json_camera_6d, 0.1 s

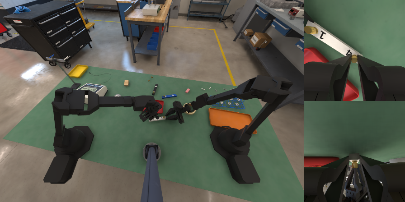R 101 112 704, -82 42 39, 15 81 -56, 19. L -4 117 684, -1 57 82, -75 54 -38, 11. Head 0 55. Camera 1508, 0 -57 -82
{"right": {"position": [0.101, 0.112, 0.704], "rotation": [0.559, 0.398, 0.727, 0.151, 0.814, -0.562], "gripper": 0.019}, "left": {"position": [-0.004, 0.117, 0.684], "rotation": [0.661, 0.619, -0.423, -0.750, 0.540, -0.382], "gripper": 0.011}, "head": [0.000, 0.960]}

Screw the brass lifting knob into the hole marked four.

{"right": {"position": [0.101, 0.112, 0.704], "rotation": [0.559, 0.398, 0.727, 0.152, 0.813, -0.562], "gripper": 0.009}, "left": {"position": [-0.004, 0.117, 0.684], "rotation": [0.267, 0.792, -0.549, -0.964, 0.216, -0.157], "gripper": 0.006}, "head": [-0.001, 0.960]}
